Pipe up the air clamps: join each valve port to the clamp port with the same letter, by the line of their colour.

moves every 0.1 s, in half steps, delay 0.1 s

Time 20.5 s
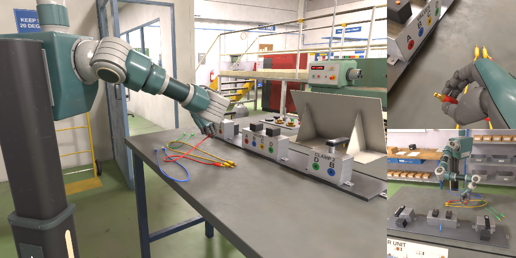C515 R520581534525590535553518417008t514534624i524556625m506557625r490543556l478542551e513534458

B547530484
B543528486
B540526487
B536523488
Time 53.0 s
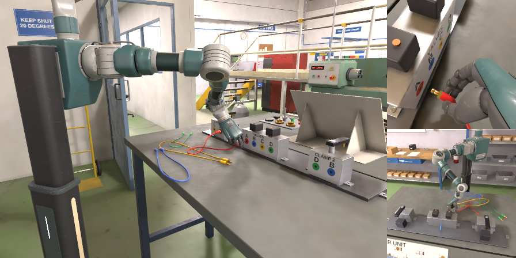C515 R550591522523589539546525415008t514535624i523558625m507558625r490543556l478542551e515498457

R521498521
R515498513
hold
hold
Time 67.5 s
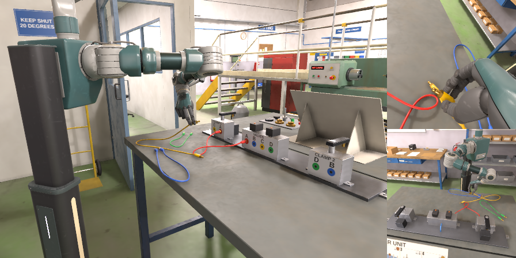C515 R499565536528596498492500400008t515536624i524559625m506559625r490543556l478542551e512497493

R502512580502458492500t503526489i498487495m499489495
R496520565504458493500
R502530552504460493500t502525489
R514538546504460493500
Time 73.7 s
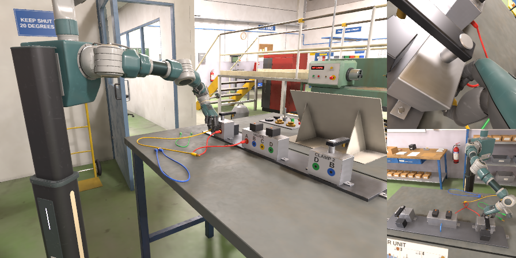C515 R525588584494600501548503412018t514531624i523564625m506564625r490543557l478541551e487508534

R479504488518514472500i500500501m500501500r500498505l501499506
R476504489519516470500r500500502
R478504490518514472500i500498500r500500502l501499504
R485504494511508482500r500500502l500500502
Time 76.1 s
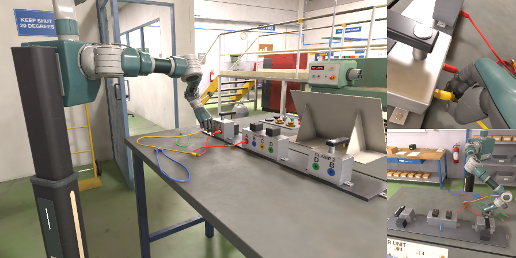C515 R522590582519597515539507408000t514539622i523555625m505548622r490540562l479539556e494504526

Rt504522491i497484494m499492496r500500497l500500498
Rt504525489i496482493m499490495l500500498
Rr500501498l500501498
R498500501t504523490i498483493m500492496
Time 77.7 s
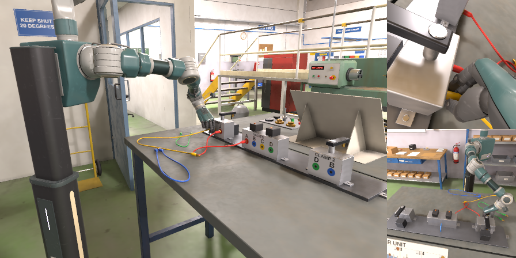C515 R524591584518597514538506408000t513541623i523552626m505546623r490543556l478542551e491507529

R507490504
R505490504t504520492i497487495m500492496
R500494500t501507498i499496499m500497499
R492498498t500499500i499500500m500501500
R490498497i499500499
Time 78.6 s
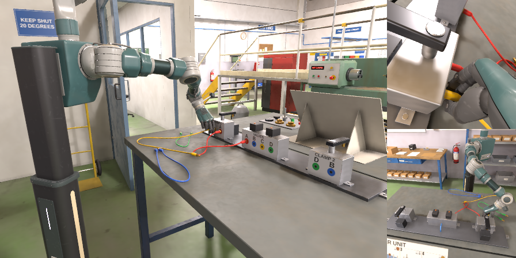C515 R523591584519597515538507408001t514537623i523556626m505551623r490543556l478542551e492506528

R481484486504500493500t501489501i500511500m501514502r500498506l501498505
R485486487504500495500t501493501i500506500r500499504l501499504
R491494493t501499500m501504500l501498504
Rt501500500r500498503l501499503
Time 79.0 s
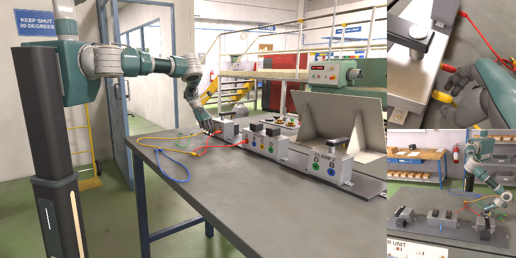C515 R521589582522596517538507408024t514527624i523566626m506565625r490541561l479540555e494504526

Rr500498503
Rr500499503l500500502
hold
R498498499500502500500t500504500i501496499m500497500r500501502l500500502
R498498501500506500500t500507499i500495499m500498500r500501501l500501501
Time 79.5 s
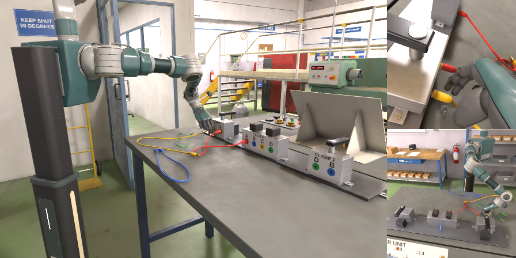C515 R521589582522596517538507408024t515527624i523566626m506566625r490539564l479539558e494504526

R497498503500506500500t500501501i500497500m500499501r500501501
R498498501500504500500t500503500i500496500m500496500
Ri500496500
Rt500505500i500495500m500495500
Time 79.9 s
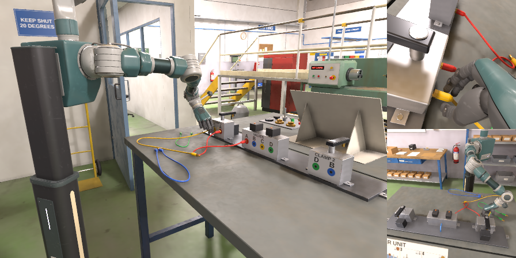C515 R521589583522596516535507407016t515531624i524562625m506563625r490540566l478539559e493504527

Ri500495500m500496500
Rt500499500i500501500m500496500
Ri500501500m500495500
Rm500495500
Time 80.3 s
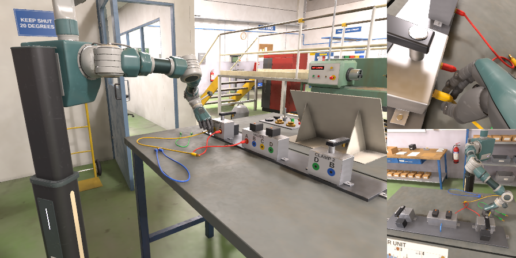C515 R521589583522596516535507407010t515533625i524559626m506557625r490540566l478539559e493504527

Rm500498500
Rt501510498i499494498m500497498r500500499l500500499
Rt501515495i499492497m500495496r500500497l501500497
Rt501515496
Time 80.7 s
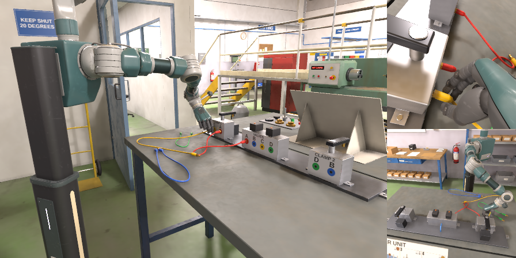C515 R521589583522596516535507407007t515534624i524558625m506554625r490540565l478539559e493504527

R499496498498498501500t502516495i498492498m499493497r500500497l501501497
R501494498496496505500t502519494i498490497m499492497r500500497
R501494498496494505500t502520492i498489496m499491496l500500498
Rt502521492i498488496m500490495r500500497l500500498
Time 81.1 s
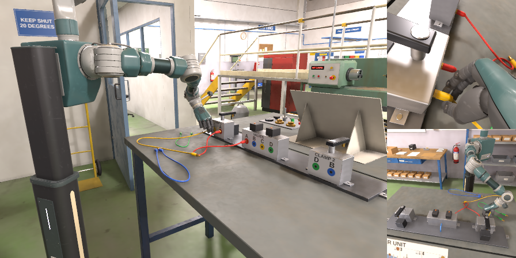C515 R521589583520597515536507407005t515535624i524558626m506554625r490540562l479540556e493504527

Rt503523491i497487495m500489495l500500498
Rr500501497l500501498
Rt503527489i497486494m498488494l500501498
Rt504529487i497484494m498487493
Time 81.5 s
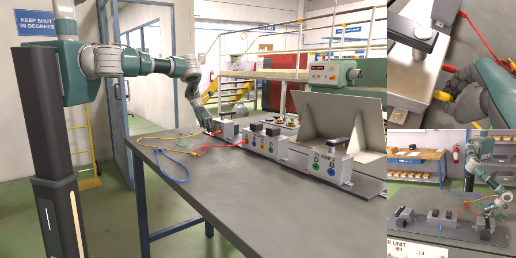C515 R521589582519597514538506408005t515536624i523557626m507554625r490541559l479541553e494504527

R500498500t504533484i497482492m498485491r499501499l500501498
R504500499t505534484m498484491r499501499
R508500500i497482492
R510500503t505534483i496482492r500501499
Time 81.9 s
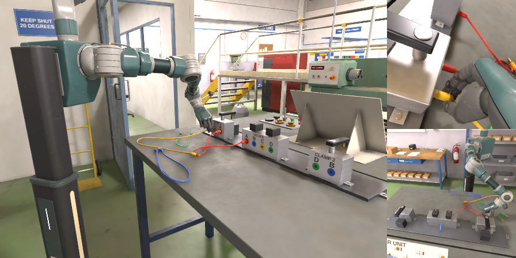C515 R522589582519597514538506408003t514536624i524556625m507553625r490542557l478542551e493504527

R511500505
R512498508
R514496508
R515494506
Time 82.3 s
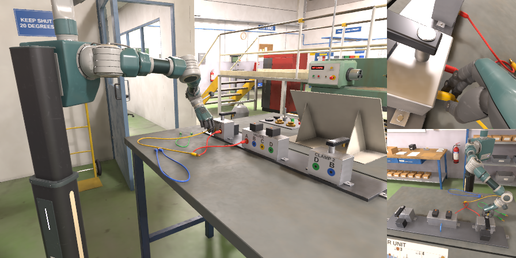C515 R523590583518597514538506408000t512539623i526556625m507551624r490543556l478542550e493505528

R516488502
R520488504
R521488506
hold
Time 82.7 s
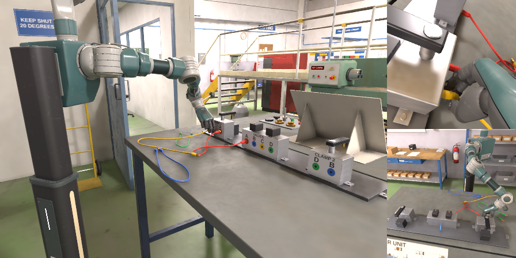C515 R524590584518597514538506408000t509543621i526554625m506549623r490543556l478542550e492506529

hold
hold
hold
R502490499t507519492i496490496m499491495
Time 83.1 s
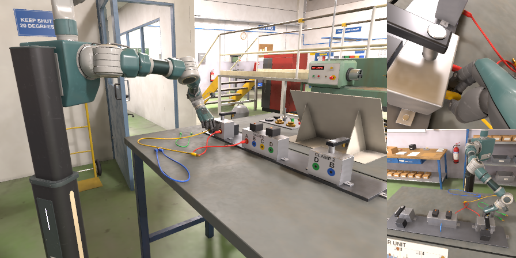C515 R524591584518597514538506408000t508543621i525554625m506550624r490543556l478542550e491506529

R491494495t502505499i499498500m500498499
R489496495t500499500i501501500m499500500
Ri501501499m499500499
R493496496t500499499i500502499m499501499
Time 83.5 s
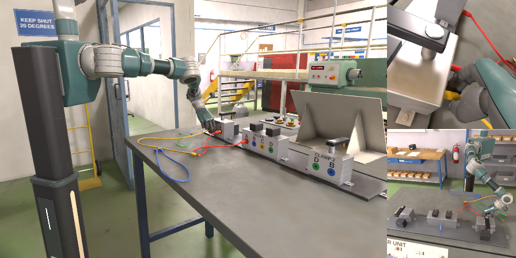C515 R524591584519597514537506407000t509541622i525555625m507552625r490543556l478542550e492506528

R491494495t500499499i500503500m500502499
R488490492501500496500t501493501i500507501m500509500r500499502l500499501
R484486489504500493500t504487502i500511500m500512500r500497503l501498505
R486488492t505489502i498508500m500510501r500498506l500499504
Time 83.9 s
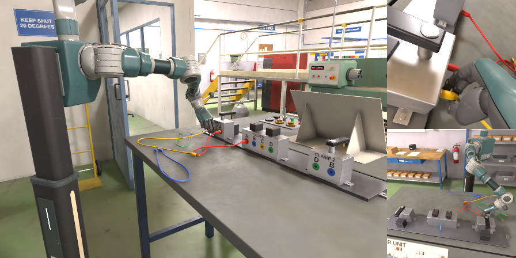C515 R522590583521597515538506408009t509536622i526561625m506558624r490542557l478541551e494504527

Rt504494502i498504500m500506501r500499504l501498504
Rr500500503l500499504
Ri500499500r500500502l501499504
Rt501500500r500500502l500500503
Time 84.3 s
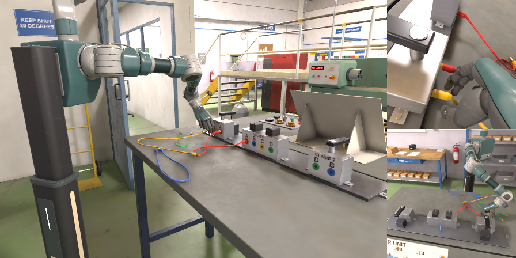C515 R521589582522596516538507408024t514527624i524567625m506566625r490540562l479539556e494504526

Rr500500502
R499498496500498500500t501504500i500496500m500496500r500500503
R504496495499490504500t501508499i499498500m500497499r500500501
R505496495498488506500t500502500i500499500m500498500r500500501
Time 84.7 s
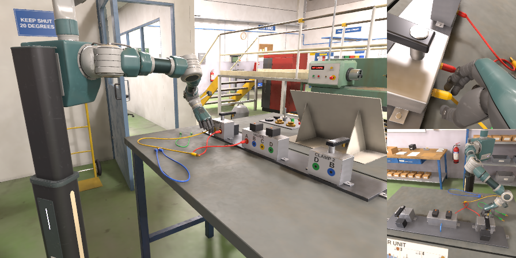C515 R521589582522596516538507408022t515528624i524565625m506565625r490540565l478539559e494504526

Rt500504500i500496500m500495500
Rt500498500m500496500
Ri500496500m500495500
Ri500496500m500495500
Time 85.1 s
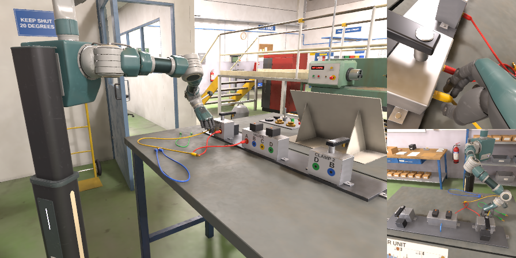C515 R522589582518597516543507410013t515532624i524561625m506560625r490540566l478539559e495503525

Ri500496500
Ri500495500m500495500
Ri500501500m500495500
Rt500504499i499498499m500498499
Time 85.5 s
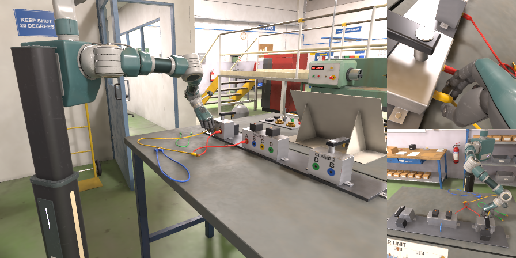C515 R522589582518597516543507410011t515530624i524557626m507555625r490540566l478539559e495503525

Rt501516496i498493497m499495496r500501498l501500498
Rt502521493i498490496m499492494r500500497
Ri498490496r500500497l501500497
R496498499500504500500t502519493m499492496r500500497
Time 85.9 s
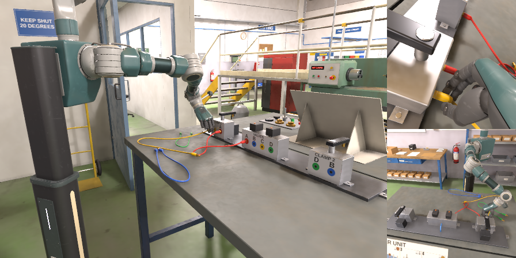C515 R522589582518597516543507410006t515533624i523556625m506553624r490540564l479539558e495503525

R496498501500510500500i498490496m499492496r500500497l501500498
R495498503500510500500t502520493i498489496m499491496r500500497l500500498
R496498501500506500500r500500497l500500498
Rt503521492i498488496m500490495l500500498
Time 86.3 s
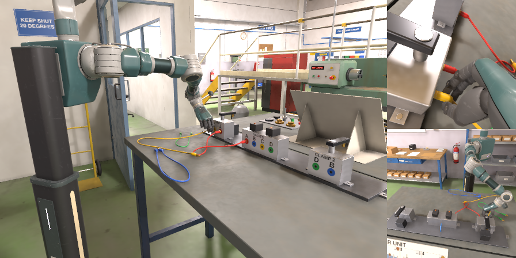C515 R522589582519597515538507408006t515534623i523556625m506553624r490540560l479539555e494504526

Rt503522492i498487496m500489495r500501498l500501498
Rr500501498l500501498
R500498500t504531486i496482493m498485492
R506500500t504534484i496481492m498483491r499501499l500501499
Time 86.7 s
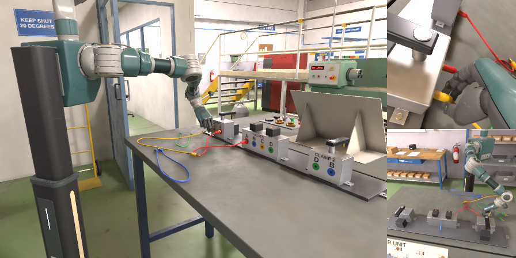C515 R522589582519597515538507408005t515534624i524556626m507553625r490541558l479540552e494504526

R510500501t505537482i496479491m498482490
R512500503t506539480i494479490m498481489r500501499l500501499
R512498508t507540479r500502499
R513498506i494478489m499480488
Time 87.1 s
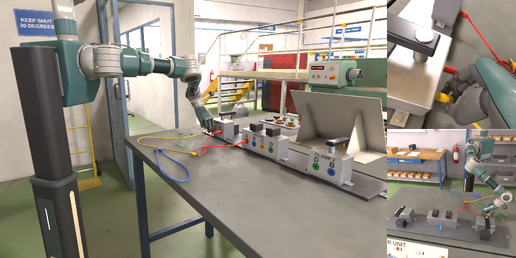C515 R523589582519597515538507408004t513534624i524554626m506551625r490541557l478541551e494504527

R515498506t507540479m498480488
R515496506501500498500
R519496507
R523496508
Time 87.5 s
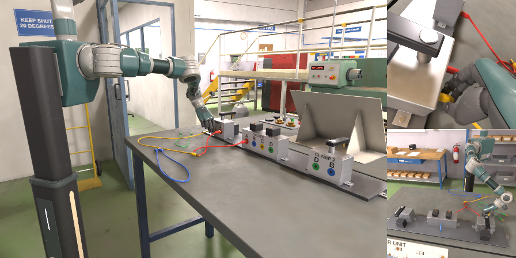C515 R523589583518597515538507408003t513534624i525554626m506551625r490543556l478542551e493505528

R524496509
R521492506
R518486503
R518484503
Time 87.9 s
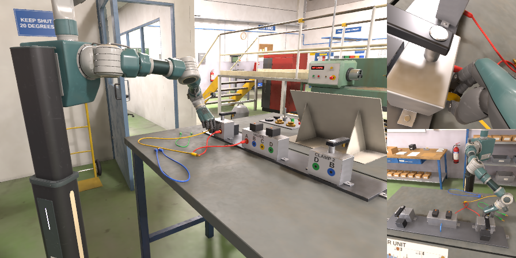C515 R525591584518597514538506408000t508541621i525553625m506547624r490543556l478542551e492506529

hold
hold
R509484498
R501484496
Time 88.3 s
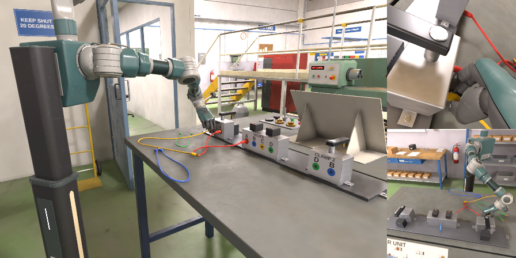C515 R525591584518597514537507407000t508541621i525553625m506547624r490543556l478542551e491507529

R496484493
R492484491
R492484491
hold
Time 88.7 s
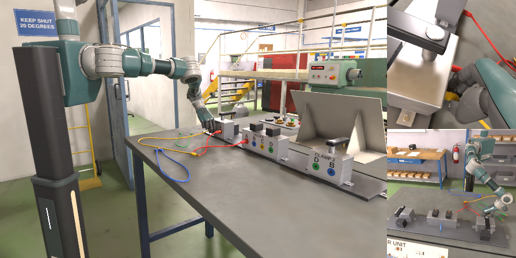C515 R524591584519597515537507407000t510540622i525553625m506547623r490543556l478542551e493505528

hold
hold
R498486493t508531484i494482491m499487491r500500501l500500501
Rt505515494i497494496m500500497r500498503l501499503
R499486496t503495501i500507500m501515501r500499505l501498507
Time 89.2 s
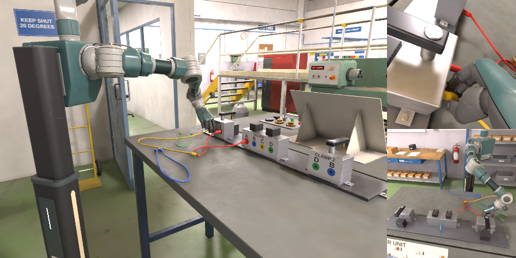C515 R524590584519597515538507408000t512540622i525553625m506547623r490543556l478542551e493505527

R498480493t502487502i500513500m501519502r500499505l500499505
R487458486t502486502i499513500m500518502r500499503l500499503e509470490
R469442479501500496500t502489501m500509501r500500502l500500502e518460480
R446442462502506492500t501496500i499502500m500502500r500500502
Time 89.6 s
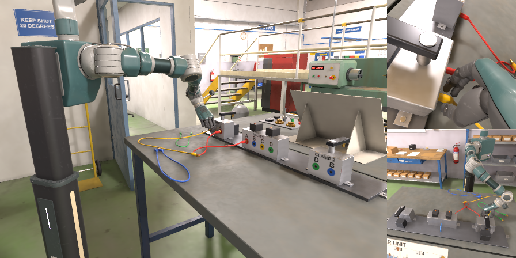C515 R523587582519597515537507408021t515529624i524565625m506565625r490541562l478540557e494502526

R429454442503512488500t500501500i500499500r500500502l500500502
R433476423501522488500r500500502
R443494409500532492500r500500502l501500501
R453506403498540493500
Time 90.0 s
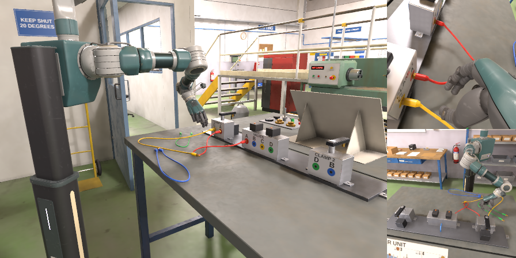C515 R511577572528595515531506405026t515526624i524567625m506567625r490541564l478539559e500495517

R456508404497542495500r500499501e519504462
R456510404495542495500
R456510404495540496500
R456510404495540496500
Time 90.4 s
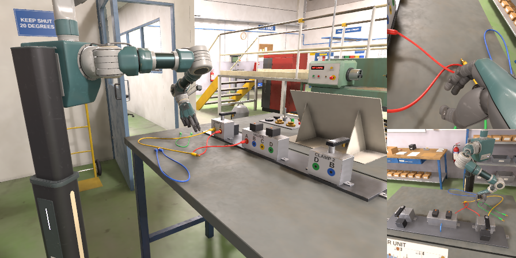C515 R502579552535593506504505400025t515527624i524567625m506567625r490540566l479540560e504496509

R458510405495540496500
R458508405495540496500
R460508407495540496500
R464506421497534497500e512500451
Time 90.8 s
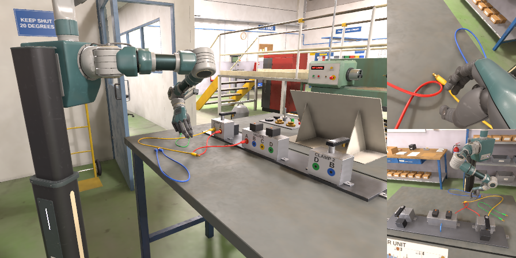C515 R494581532538592493476502403025t515527624i524567625m506567625r490540566l479540560e507499499

R472506438497526497500
R483502466498516499500
hold
hold
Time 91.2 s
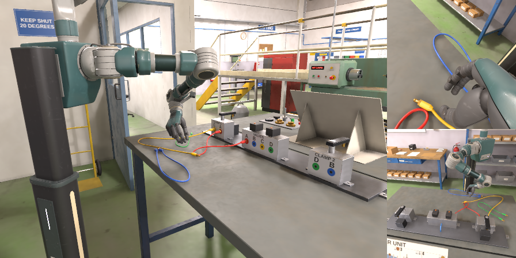C515 R488582519538591484458501409025t515527624i524567625m506567625r490540566l479540560e509499491

hold
hold
R513508491504502509500
R529516485507504519500
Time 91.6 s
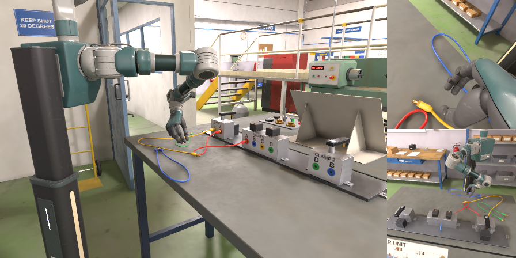C515 R488582519537591483458501409025t515527624i524567625m506567625r490540566l479540560e509499491

R543522479512506524500
R545522480513506527500
R547524480515508527500
R545526482515508527500
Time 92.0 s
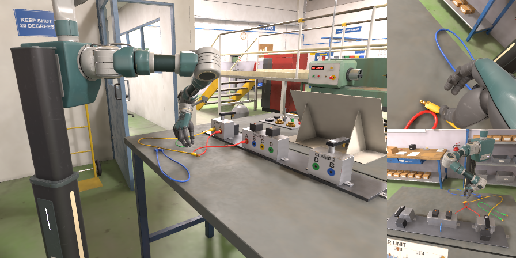C515 R496586516521597489454500411025t515527624i524567625m506567625r490540566l479540560e510500479

R538530482512506522500
R531536486512504518500
R512538493507502510500
R497534503503502505500
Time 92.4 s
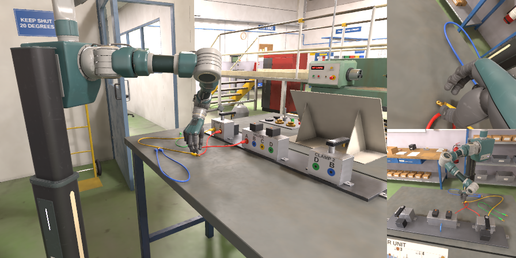C515 R504594512503600498449500414025t515527624i524567625m506567625r490540566l479540560e510501472

R481520515
R473508521t500502500i500498500m500498500
R472506519t498503500i500496500m500495500e500498529
R480508513t498503500i500496500e500498523
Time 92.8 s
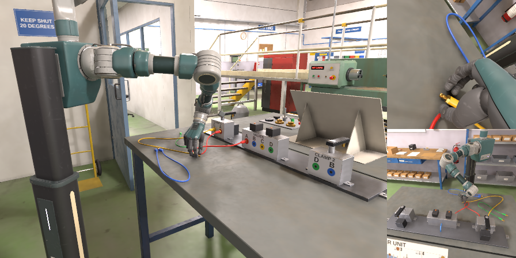C515 R501598515502600499449500414023t517528624i524567625m506567625r490540566l479540560e510502475

R488508507t496503500i500496500m500495500e499502516
Ri500496500m500495500e500504508
R492508498t495501501i500496500m500495500
Rt495502501i500495500m500495500
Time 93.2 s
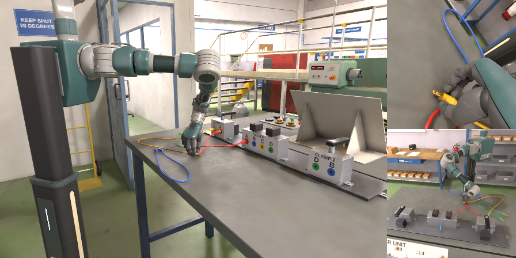C515 R500598517503600499449501414013t520533624i524561625m506560625r490540566l479540560e510501478

Rt495497500i500495500m500501500
R494506498i500495500m500501500
Rt496510497i499496498m500494497r500500499l500500499
Rt497520494i498492496m499489496r500500497l500500497
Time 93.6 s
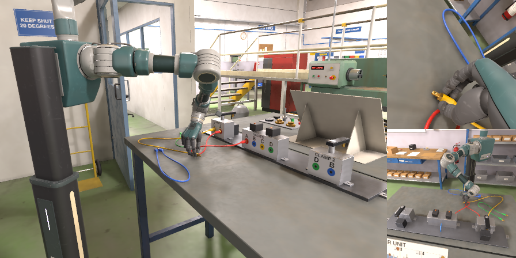C515 R499598517503600499449501414012t520532624i524557626m506559626r490540566l479540560e510501478

Rt498528490i497488495m499486494
Rr500500497l501500497
Ri498488495r500500497
Rt498526489l501501498
